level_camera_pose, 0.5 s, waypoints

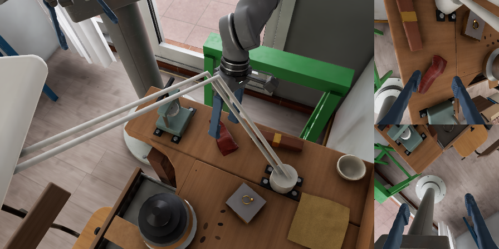R -304 490 553, 0 100 0, -84 0 -54, 124. L 21 673 364, -15 92 -37, -63 -38 -68, 71. Camera 731, -10 87 48, 99 11 0
R424622388500600500416500446124 L505668341485592463437462432071

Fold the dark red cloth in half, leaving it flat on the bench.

L504668339501583444409478466071
